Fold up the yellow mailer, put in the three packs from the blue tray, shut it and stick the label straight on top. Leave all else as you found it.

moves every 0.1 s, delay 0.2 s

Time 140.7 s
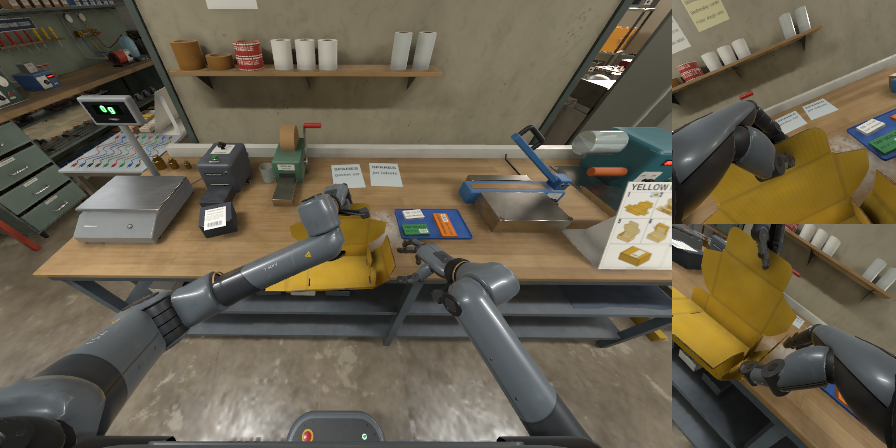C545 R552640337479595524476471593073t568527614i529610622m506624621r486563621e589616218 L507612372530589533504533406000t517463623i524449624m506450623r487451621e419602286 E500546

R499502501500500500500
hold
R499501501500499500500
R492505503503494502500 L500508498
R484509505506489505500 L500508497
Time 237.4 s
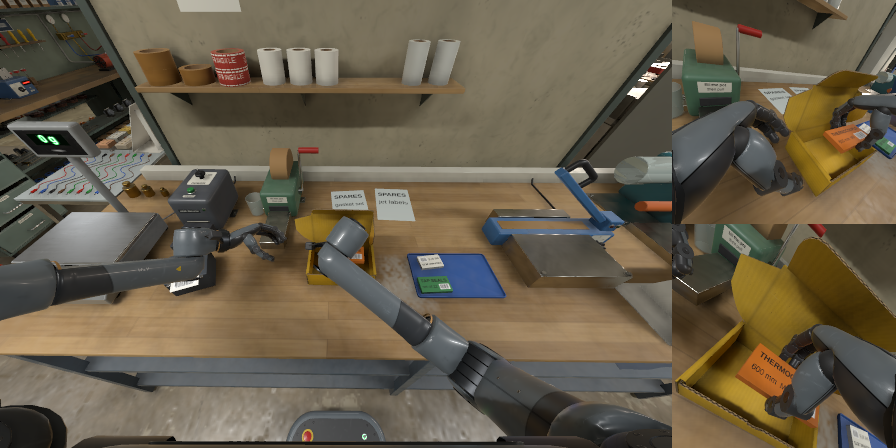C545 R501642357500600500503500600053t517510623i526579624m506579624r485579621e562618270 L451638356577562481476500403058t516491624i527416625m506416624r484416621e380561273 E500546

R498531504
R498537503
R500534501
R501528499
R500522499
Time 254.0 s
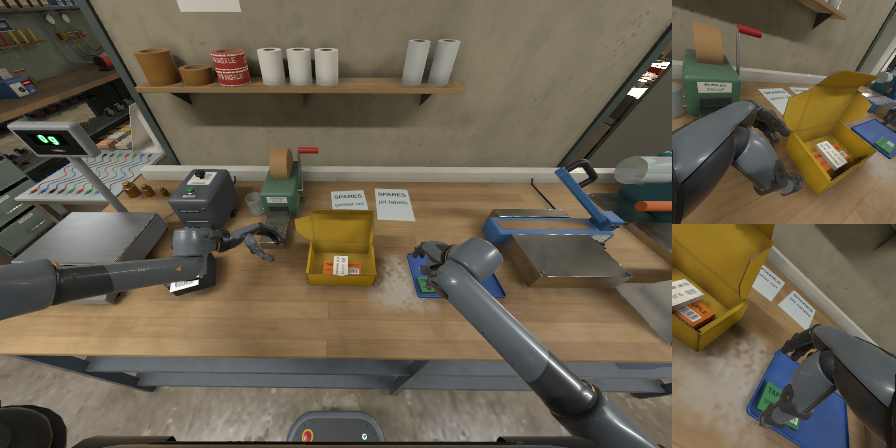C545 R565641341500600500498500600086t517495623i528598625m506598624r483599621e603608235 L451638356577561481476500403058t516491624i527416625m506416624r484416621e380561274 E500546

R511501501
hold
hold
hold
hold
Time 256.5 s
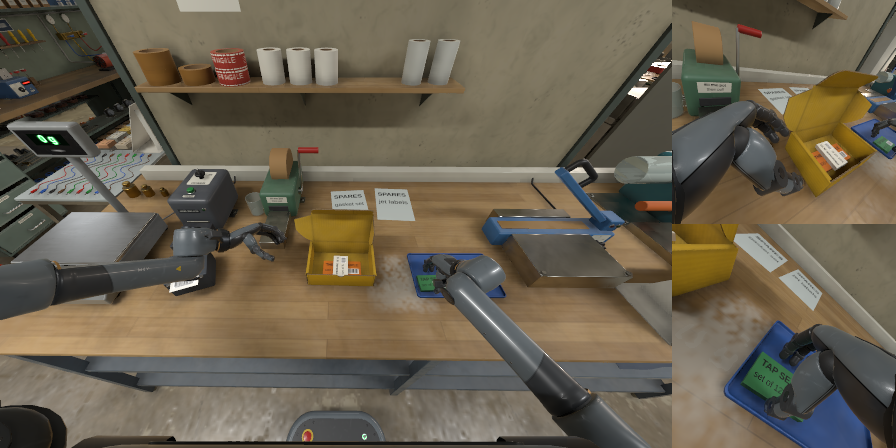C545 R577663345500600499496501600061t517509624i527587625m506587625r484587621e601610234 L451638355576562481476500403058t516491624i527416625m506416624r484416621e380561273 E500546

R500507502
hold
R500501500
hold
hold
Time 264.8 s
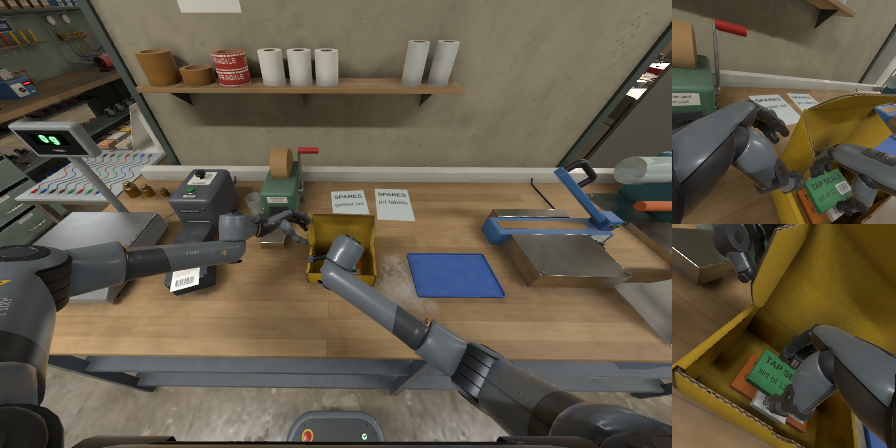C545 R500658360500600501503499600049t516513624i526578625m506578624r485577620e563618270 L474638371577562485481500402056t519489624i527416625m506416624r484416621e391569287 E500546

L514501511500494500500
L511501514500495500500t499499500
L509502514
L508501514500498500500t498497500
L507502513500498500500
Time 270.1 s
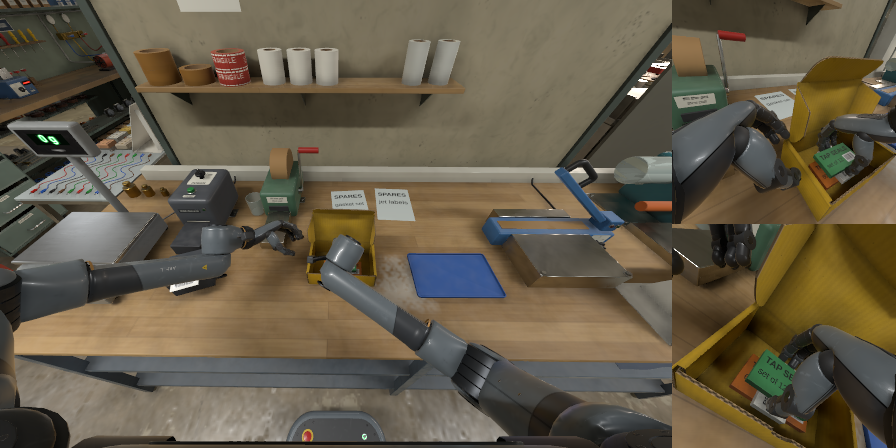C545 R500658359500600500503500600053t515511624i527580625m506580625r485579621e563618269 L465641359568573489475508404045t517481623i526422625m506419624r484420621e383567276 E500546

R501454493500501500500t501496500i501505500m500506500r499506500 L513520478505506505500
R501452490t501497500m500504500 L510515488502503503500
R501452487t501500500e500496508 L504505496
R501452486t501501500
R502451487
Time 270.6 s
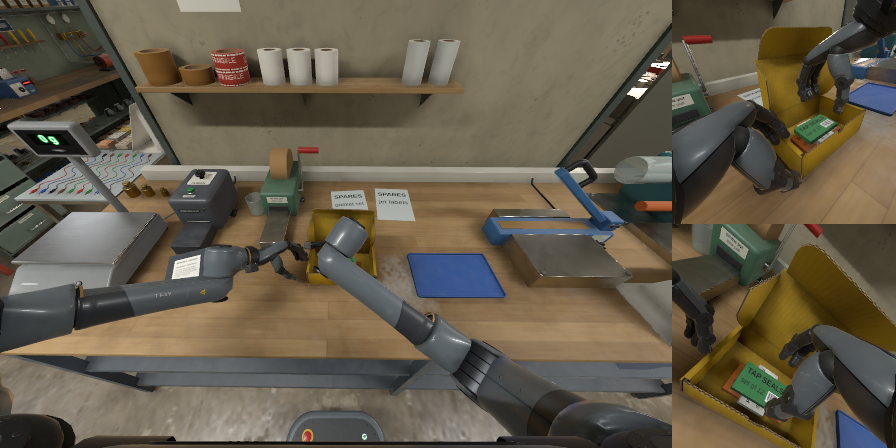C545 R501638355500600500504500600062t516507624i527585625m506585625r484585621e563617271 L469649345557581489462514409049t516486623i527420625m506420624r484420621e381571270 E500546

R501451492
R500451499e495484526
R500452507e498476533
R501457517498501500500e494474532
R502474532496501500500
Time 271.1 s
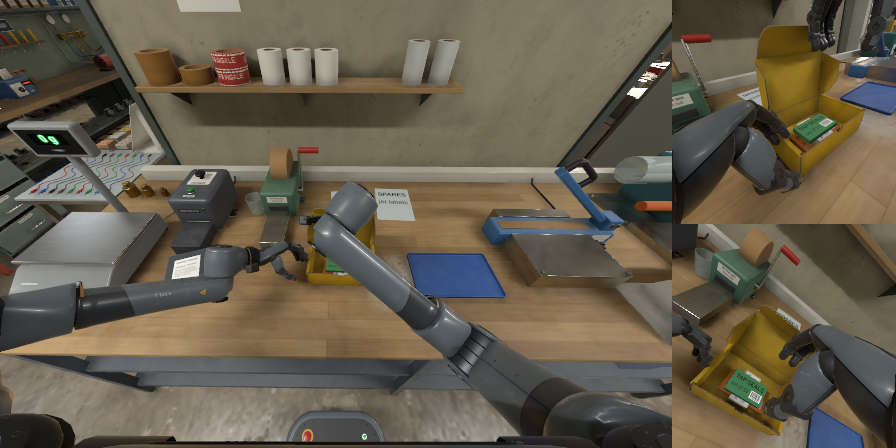C545 R502612350500600500504500600062t517507624i527586625m506586625r484586621e561613279 L469649345557581488462514408050t516486623i527420625m506420624r484420621e381571271 E500546

R502491544495500500500
R502502550495499500500
R502505551495500500500e499470525
R503505551495500501500e499466525
R504504548496500501500e492469520
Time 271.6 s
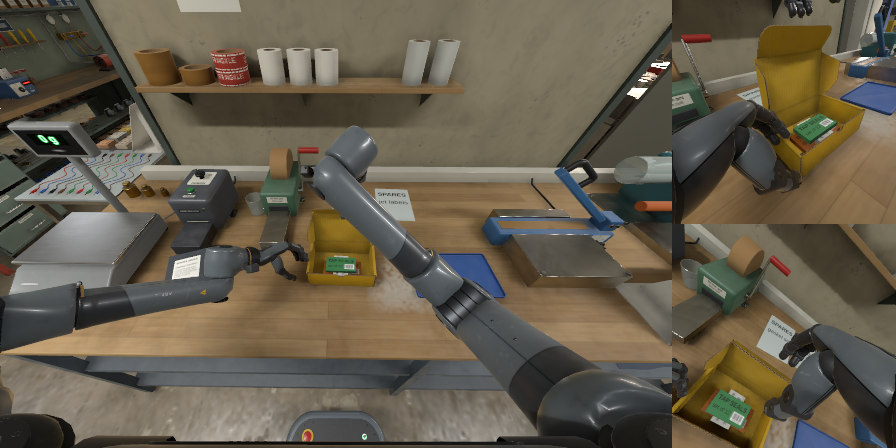C545 R502600368500600493505507600062t517507624i527586625m506586625r484586621e556600294 L469649345557581488462514408050t516486623i527420625m506420624r484420621e381571270 E500546

R503503529498500501500
hold
R500501500
hold
hold
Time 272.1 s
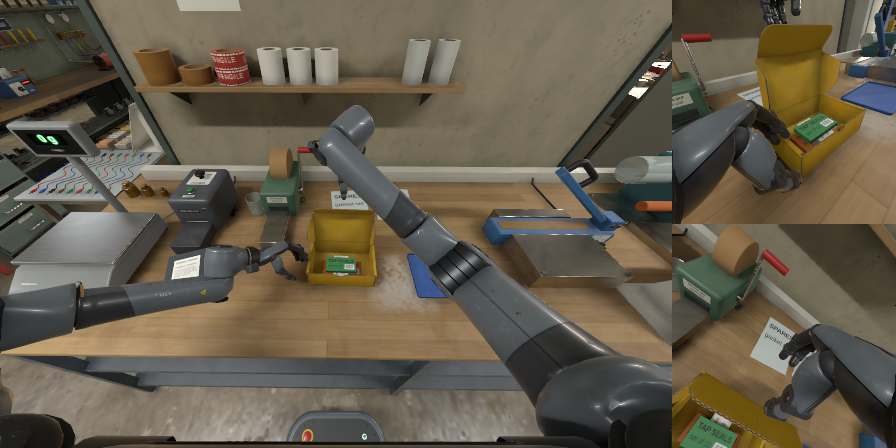C545 R504602386500599485505515599062t517507624i527586625m506586625r484586621e554587302 L469649345557581488462513408050t516486623i527420625m506420624r484420621e381571270 E500546

hold
L500500500
L500500498
hold
hold
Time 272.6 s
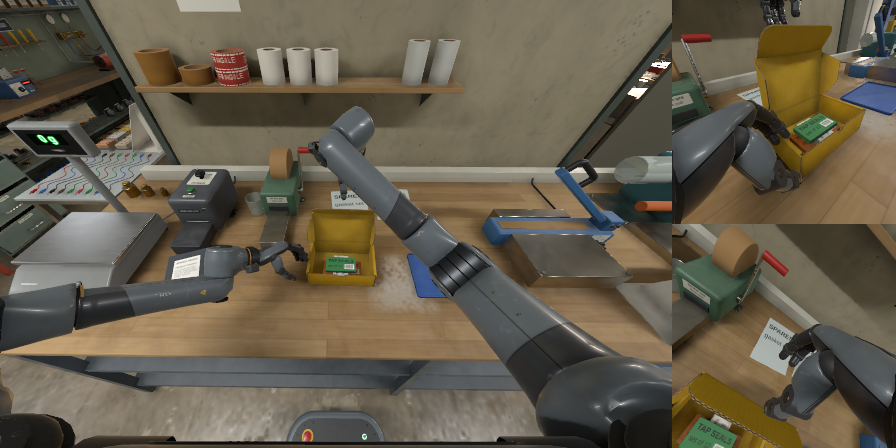C545 R504602386499599486505514599062t517507624i527586625m506586625r484586621e554587302 L469649345557581488462513408050t516486623i527420625m506420624r484420621e381571270 E500546

hold
hold
Rt500505500i500496500m500495500r500495500 L501508500
Ri499490500 L501515500
R499505499499500500500t500505500m500495500r500495500 L500516500
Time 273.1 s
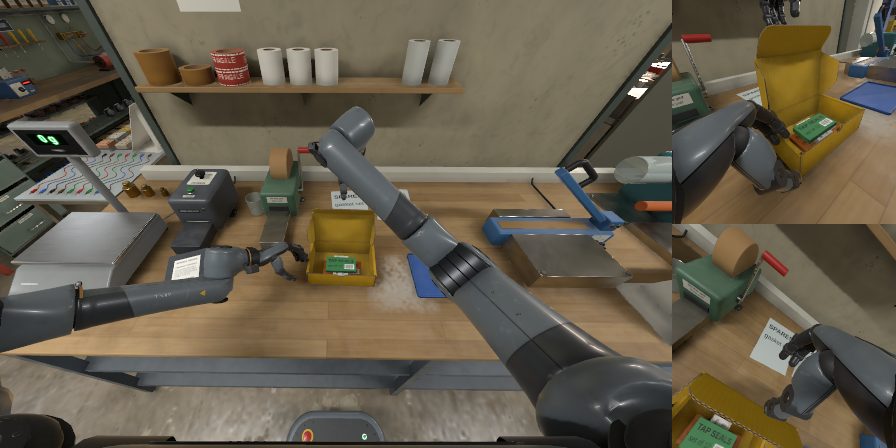C545 R504602386499599486505514599062t517508624i527586625m506586625r484586621e554587302 L469649344557581488462514408050t516486623i527420625m506420624r484420621e380571270 E500546

R499511497497500500500t500504500i500496500m500495500r500495500 L500512500
R499515497497500500500t500504500i500498500m500495500r500495500 L499511499500500501500
R499515498497500500500t500504500 L501510499
R500515499497500500500t500501500i500498500m500499500
R500516498497500500500t500506499i500496499m500498499 L501509500
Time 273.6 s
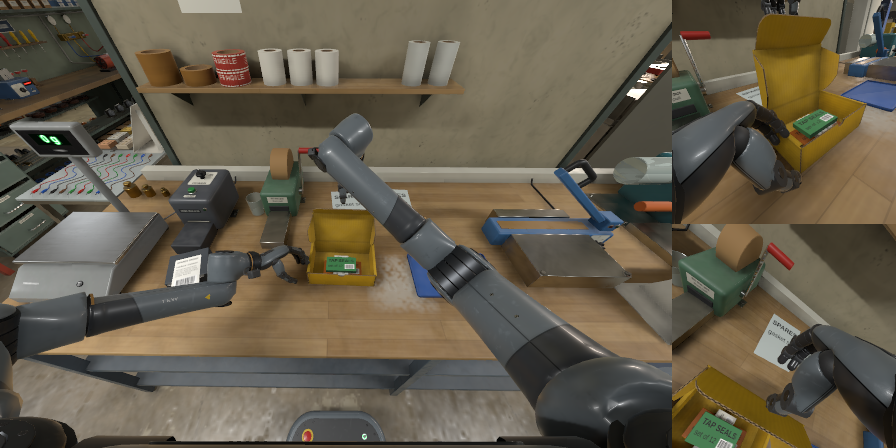C545 R503607385500599483505517598046t517515624i526577625m506577625r485577621e554588303 L469653345558581490462516409050t516486623i527419624m506420624r484420621e382576270 E500546

R500515492t500501500i500500499m500499500 Li500501501
R499513485499500500500t500501500i500501500
R499512480m500501500
R499511479
R500511479
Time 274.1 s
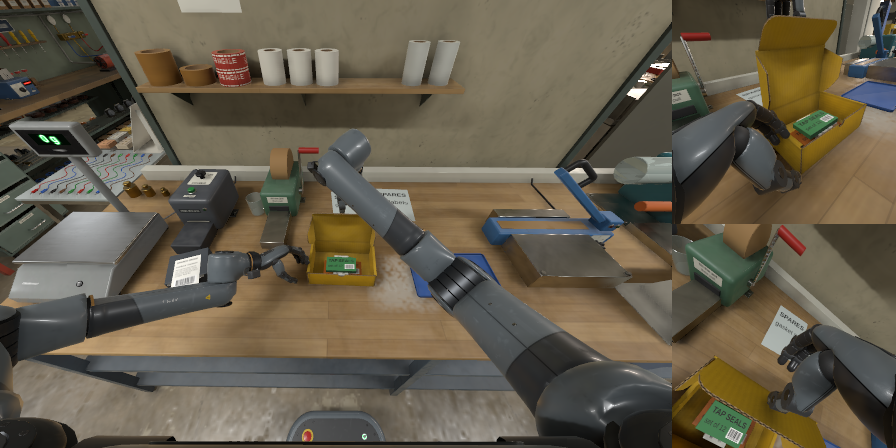C545 R502614379500598480505520598041t517518623i526576625m506575625r485576621e554593299 L469653345559580490462517409050t516486623i527420625m506420624r484420621e382577269 E500546

R500510479
R499508478
R499505477
R499504476499500500500t499497501
R499504477t499496501e507510489 Li500499500
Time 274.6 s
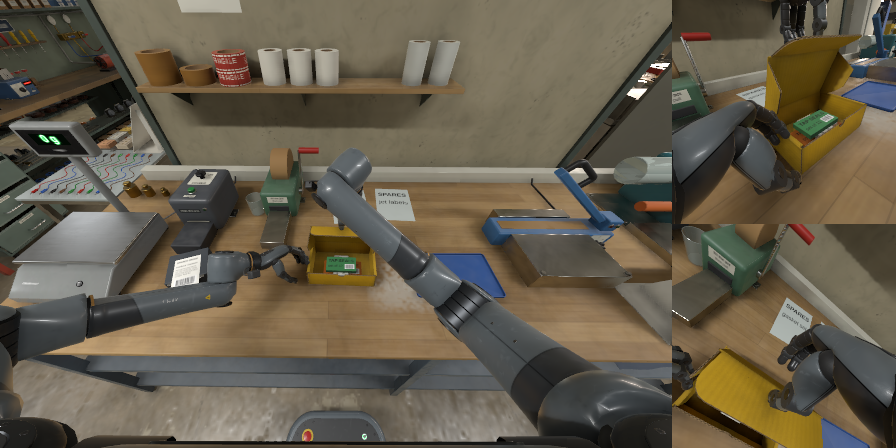C545 R502617368499598480505520598040t517520623i526576625m506576624r485576621e558602292 L469653346559580490462517409049t516486623i527421625m506420624r484420621e382577269 E500546

R499504479503500500500
R500505482507500500500t500497500
R500508487511500499500m500499500 Li500500501
R499510491515500499500t500498500i500498500
R499511493516500499500t500499500
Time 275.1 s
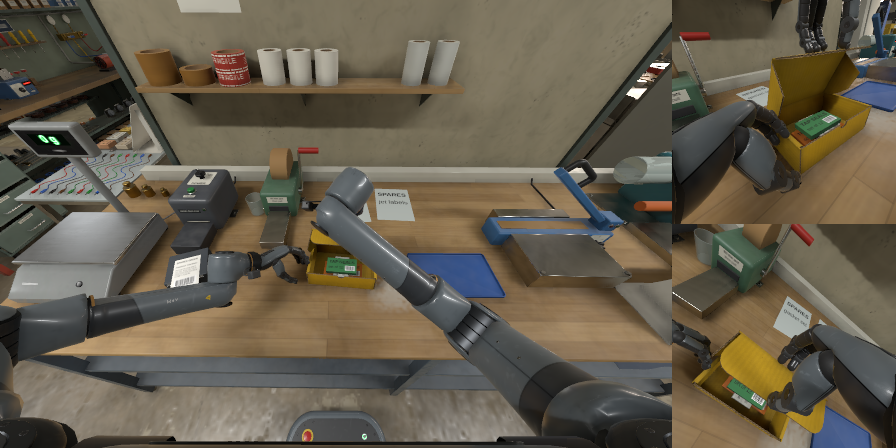C545 R502619355499599488505512599044t517517624i526577625m506577624r485576621e562608285 L469653345559580490462516409050t516486623i527420624m506420624r484420621e382577269 E500546

R499512495516500499500t500501500i500498500m500499500r500498500
R499513497516499499500t500505499i500496499m500498500r500496500
R499515498516499499500t501508499i500495499r500501500
R499519502512499499500t501509499i500495499m500497500r500497500 Li500501500
R499523506506500499500t501509499i500494500m500496500 Li500502500
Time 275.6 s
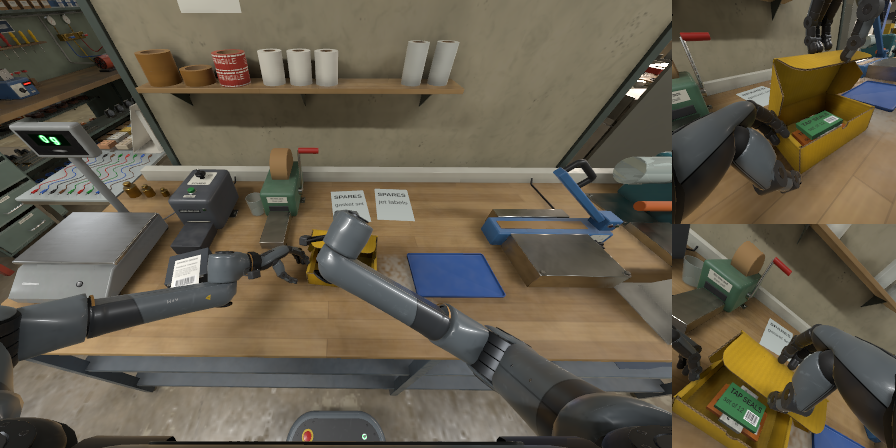C545 R501621353501598521505479598044t516518623i526578625m506579624r485574621e571613276 L469653346558581490462516409050t516486623i527419625m506420624r484420621e382577270 E500546

R499522507501500499500t501511499i499493500m500496500e505500497
Re504500499
R500521507t502511498 Li500505500
Rt501509499i500495500 Li499506500
R500520507t501506499i500497500m500498500r500499500 L501507502497501501500
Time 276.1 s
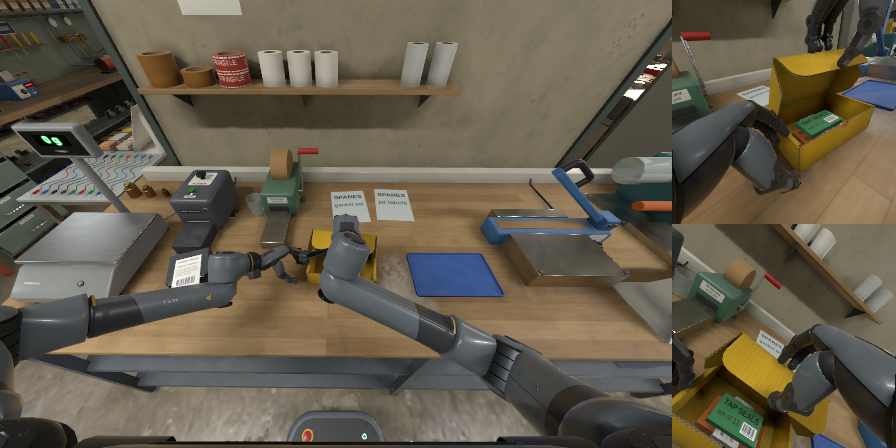C545 R501623355501594534505466594043t516518624i526577624m506578624r485573621e574614274 L468654346558581490462516409051t516486623i527417625m506420624r484420621e382577271 E500546

R500517506 L500500504497505501500i499507500
R500513505t501505499i500498500 L497490507498509501500
R500510504t501506499i500497500 L493479519499508501500
R500507503t501508499i500496500 L492475526i500498500
R500506502t501510499i500495500m500497500r500499500 L499484519i500497500
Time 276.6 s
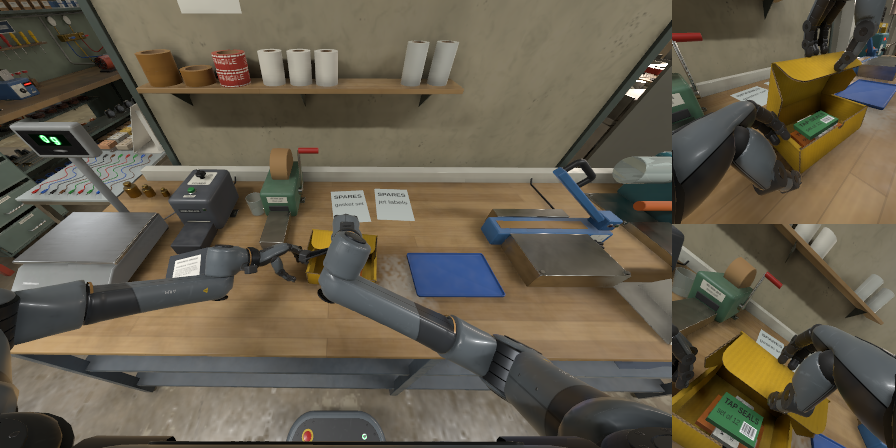C545 R501622354502594533505467594044t516517623i526576624m506578624r485573621e574614273 L468650346557581485455515412048t516486623i526424625m506420624r484420621e382572274 E500546

Rt501511499r500498500 L508495506i500497500
L512500500i500498500
Rt501510499 L511501499
Rt501509499i500496500 L507501500
Rt501507499i500497500m500498500
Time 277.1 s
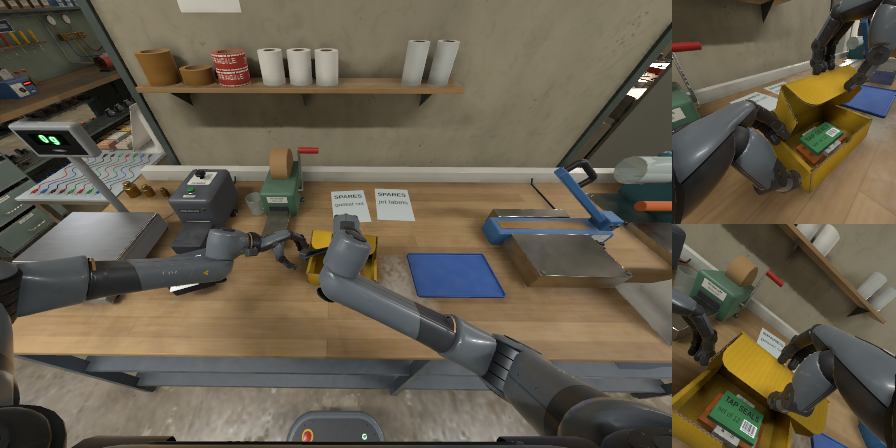C545 R501622353502595531505469595043t516517624i526576624m506578624r485573621e574614273 L470644352556581483454514413049t516486623i526421625m506420624r484420621e384565279 E500546

Li500499500
Rt501506499i500498500m500499500 L500501502i500498500
R500506503499500500500t501505499r500499500
R501503502500504500500t501503500i500499500m500500501r500501500
R501501500501508499500t501499500i500502500m500502501r500505500
R501502498503507499500t501496500i500504500m500503500r499507500
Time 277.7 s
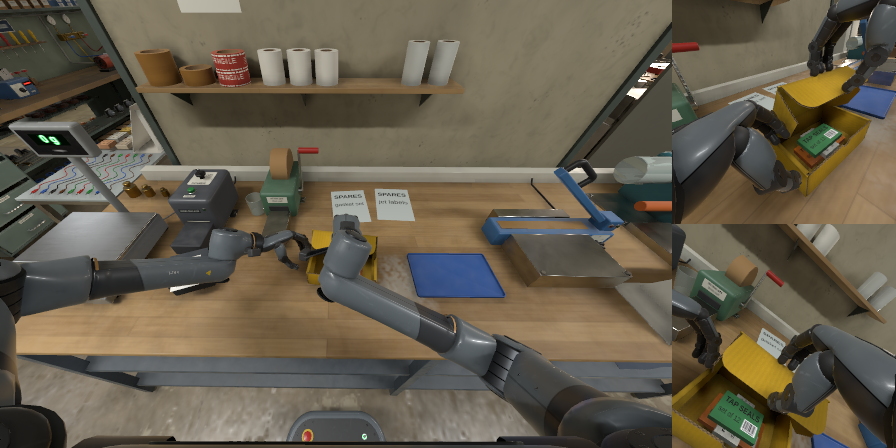C545 R501622353501595531506469595044t516517623i526576625m506578624r485573621e574614272 L471644351556581483454514413050t516486623i527420625m506420624r484420621e384565280 E500546

R500505497504503499500t501495500i500505500r499507500 Li500501500
R500508496504501499500t501495500
R500509496t501496500i500501500
R500510498t501496500
R500512500499500500500
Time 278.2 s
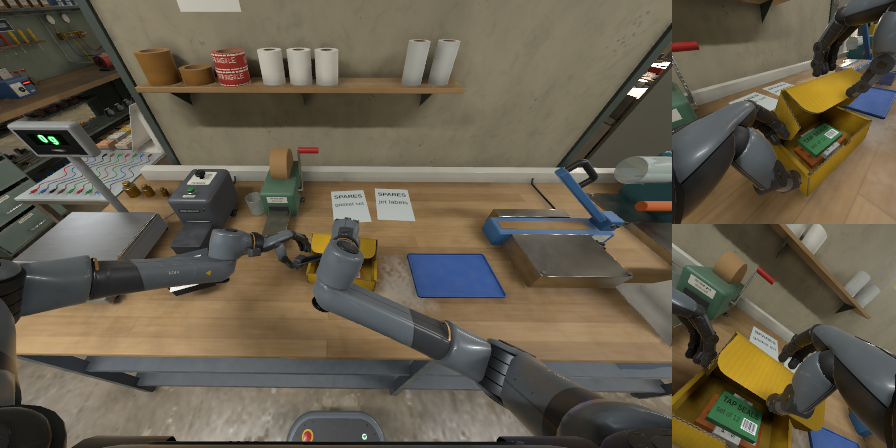C545 R502623351505593536513464592049t516515623i527580625m506581624r484580621e573615270 L471644351556581483454514413050t516486623i527420625m506420624r484420621e384565279 E500546

R501512504496500501500 Li500499500
R501511506494500501500t501498501
R500507505t500499501
R500504502499500500500t500500501
Rt500502500
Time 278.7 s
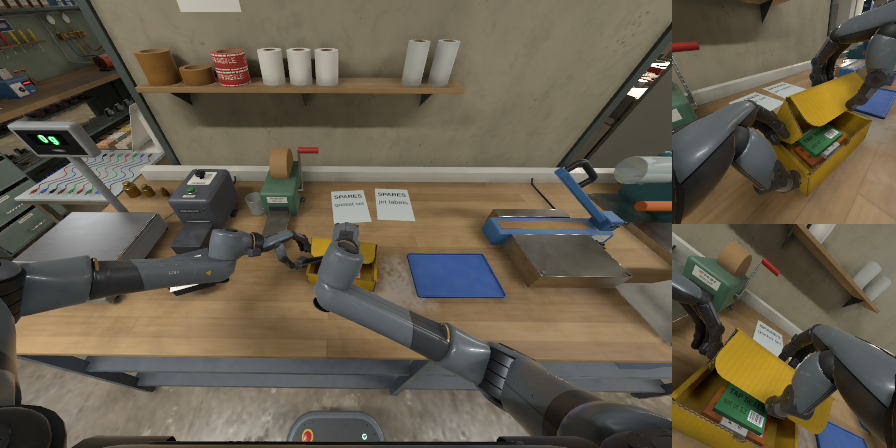C545 R502629351504595531513469594054t517510623i527580625m506581624r484581621e572616269 L471644351556581483454514413049t516486623i526421625m506420624r484420621e384565279 E500546

Rt501502500
Ri500497500m500498500r500497500 L499501499
R500502501502500500500t500505500i500495500m500495500r500496500 L495506495
R500503500504500499500 L491511490
R500504500504500499500i500498500e505499500 L493514487
R500504500504500499500t500505500i500501500m500501500 L497516488
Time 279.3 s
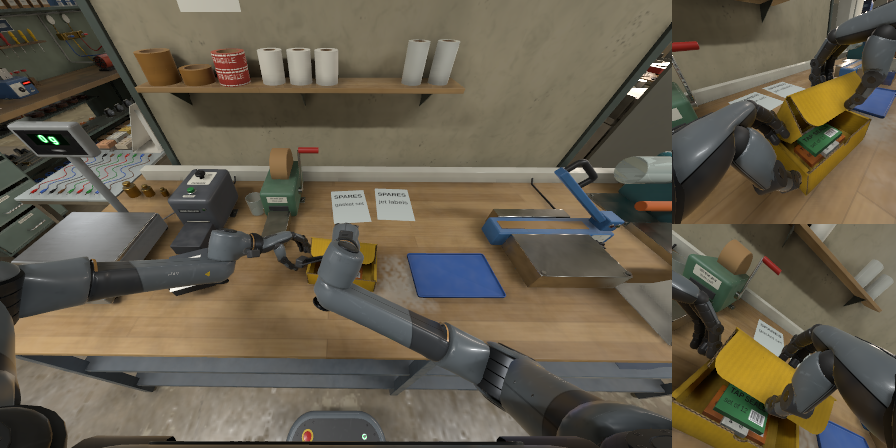C545 R502629351504595530513469594052t517511624i526579625m506580624r485579621e572616269 L471645351556581483454514413050t516486623i527420625m506420624r484420621e384566278 E500546

R501503501504500499500 L500516493
R501503502504500500500 L501515498
R501503502503500500500t501508499i500495500m500497500r500498499 L501514500
Rt502522496i499487498m500493499r500496499 L502514500
Rt503534491i498480496m500489498r500495499 L501515499
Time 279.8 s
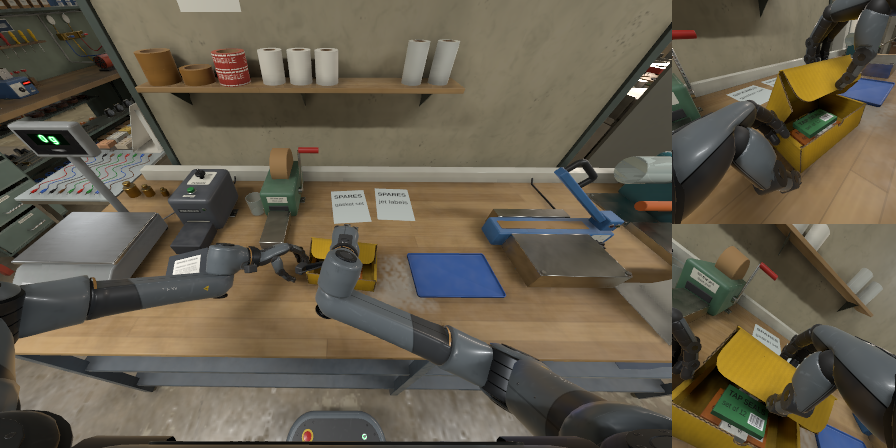C545 R502630351505592538513462592049t516514624i526578625m506579624r485577621e574616269 L468653346556581483454514413050t516486623i527420625m506420624r484420621e383572275 E500546

Rt502527493i499484496m500492498 L500514500
Rt501515497i499487498m500492499r500498500
Rt500499501i499492499m500496500
Rt500493503i500496500m500498501
Rt500492502i500499500
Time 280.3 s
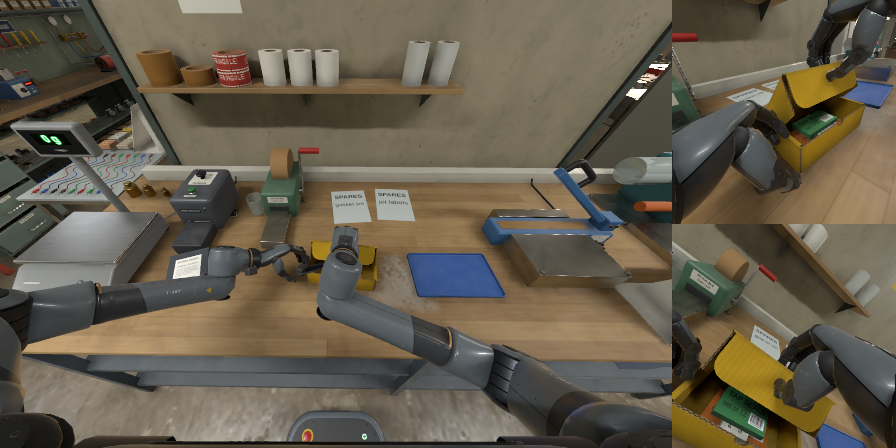C545 R502630352505592539513461591018t517536620i526569624m506570623r485573620e574616270 L469653347558580485454517413050t516486623i527420624m506420624r484420621e383575275 E500546

hold
Rt500497500 Li500500501
R501503504t500497500i500502500m500502500r500501500
R501503502499500500500t500493501i501506501m500506501r500503500
R501504501t499489502i501510501m500509501r500506501
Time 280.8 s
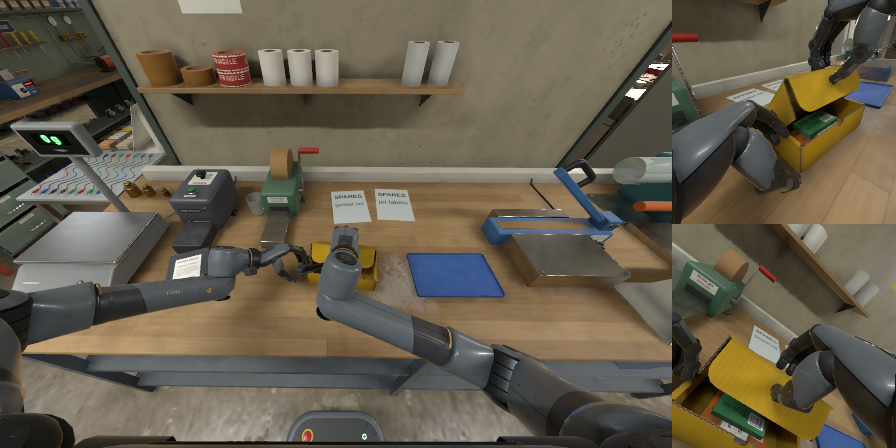C545 R502630352505592539513461591023t517528622i525566624m506568624r485572620e574616270 L469653347558580485454518413050t516486623i527420624m506420624r484420621e383575275 E500546

R500504500499500500500t499489501i501510500m500508500 Li500499501
R500503500499500500500t499491501i501506500m500505500
R500502501499500500500t500494500r500501500
R500502501498500500500t500496500
hold
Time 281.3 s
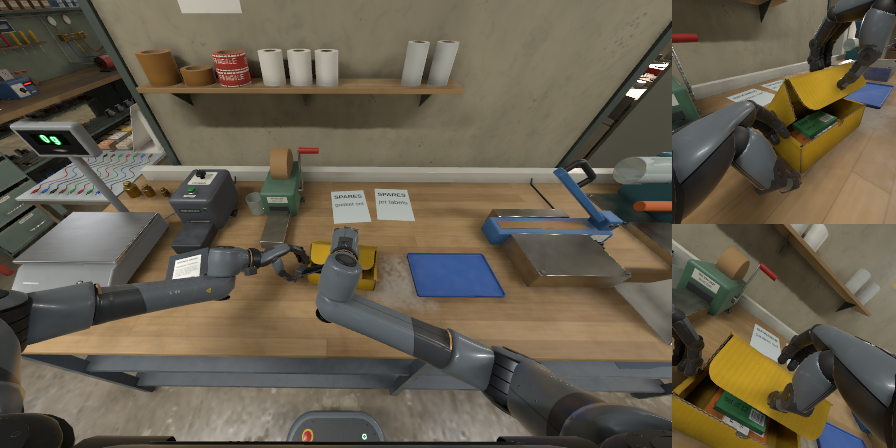C545 R502630350505592538513462592044t516517623i526577624m506577625r485578621e574617269 L469653347558580485454518413049t516486623i527421624m506420624r484420621e383575275 E500546

R500501503 Li500498501
R500501503499500500500
Rt501500500
hold
Rt501501500 Li500498501
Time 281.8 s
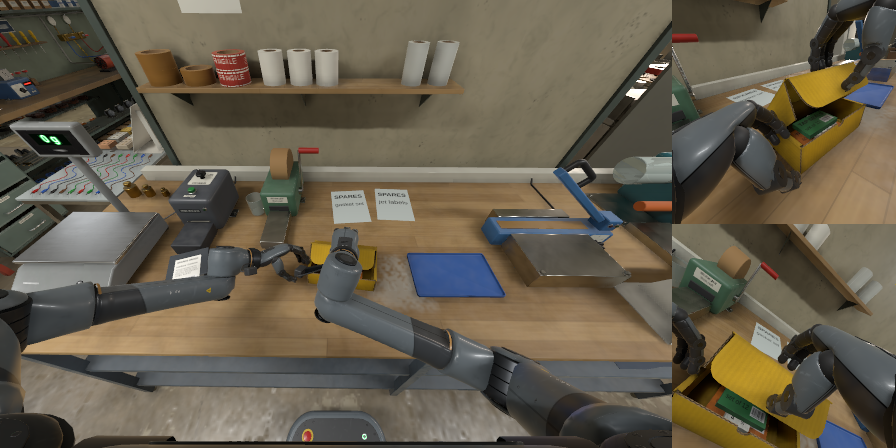C545 R502630349505593536513464592048t516513623i526578625m506578625r485578621e574617269 L469653347558580485454518413049t516486623i527421625m506420624r484420621e383575274 E500546

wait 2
R501506504499500500500t501502501
R502511506
R502513510495500501500 Li500497501
R503513515490500502500t500501500
R502509514491500502500
